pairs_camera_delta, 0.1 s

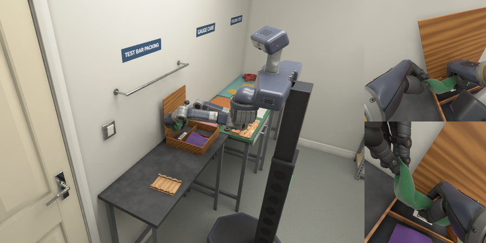R -19 32 1805, -12 87 49, -87 -32 37, 6, tips 15 26 124, 20 49 125, 6 46 125, -13 48 122, -28 62 109. L -60 12 1684, 15 53 83, 87 33 -37, 0, tips 14 -43 124, 23 -54 127, 4 -49 125, -12 -47 121, -28 -49 109. Base. Camera 1831, 1 -88 -48

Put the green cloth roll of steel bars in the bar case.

R: position x=+16 y=-15 z=+27 rotation rx=-0.2 ry=-0.3 rz=+0.6 grip=-6 thumb thumb_x=+3 thumb_y=+25 thumb_z=-8 index index_x=-1 index_y=-15 index_z=-7 middle middle_x=-1 middle_y=-5 middle_z=-3 ring ring_x=+0 ring_y=-1 ring_z=-1 little little_x=+0 little_y=+0 little_z=+0 | L: position x=+17 y=-14 z=+27 rotation rx=+0.4 ry=-0.3 rz=+0.7 thumb thumb_x=+6 thumb_y=-37 thumb_z=-22 index index_x=-5 index_y=+28 index_z=-14 middle middle_x=+1 middle_y=+11 middle_z=-6 ring ring_x=+0 ring_y=+0 ring_z=+0 little little_x=+0 little_y=+0 little_z=+0 | base forward=+0 left=+0 turn_left=+0.0
